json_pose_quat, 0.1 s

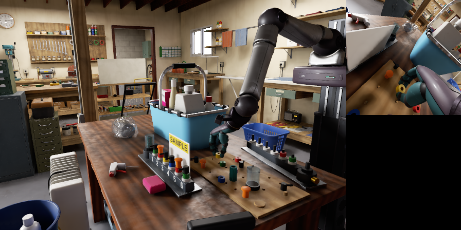R 614 -46 73, 0 0 -100, 10 -99 0, 17, tips 16 30 124, 24 62 126, 6 62 126, -10 40 61, -21 40 55. Base. Camera 1165 652 435, -44 -87 -22, -89 45 -3
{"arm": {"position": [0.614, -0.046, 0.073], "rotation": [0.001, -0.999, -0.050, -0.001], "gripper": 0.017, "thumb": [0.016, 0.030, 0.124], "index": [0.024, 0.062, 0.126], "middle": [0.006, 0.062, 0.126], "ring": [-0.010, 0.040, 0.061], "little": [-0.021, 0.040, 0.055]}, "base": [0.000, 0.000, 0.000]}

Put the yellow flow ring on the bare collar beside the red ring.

{"arm": {"position": [0.570, -0.034, 0.116], "rotation": [0.001, -0.996, -0.094, -0.001], "gripper": 0.002, "thumb": [0.016, 0.039, 0.122], "index": [0.023, 0.058, 0.125], "middle": [0.006, 0.057, 0.124], "ring": [-0.010, 0.040, 0.058], "little": [-0.021, 0.040, 0.053]}}
